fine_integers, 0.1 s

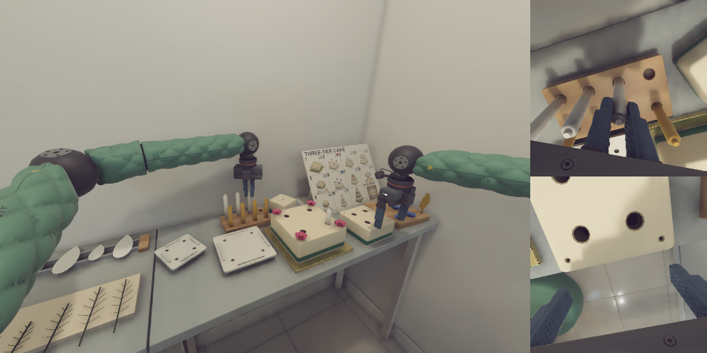R 752 -368 100, 0 0 -100, 48 -88 0, 108. L 886 128 117, 0 0 -100, -1 -100 0, 15. Base. Head 4 20. Camera 156 5 467, 93 7 -35, 8 -100 0
75194,-36821,9954,30414,7849,-33,10778,88598,12757,11717,31413,-131,74,1497,0,0,0,765,3463

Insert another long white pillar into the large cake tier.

75198,-36816,9954,30413,7849,-33,10778,88626,12767,14243,31403,-129,78,1009,-1,-1,-4,761,3465
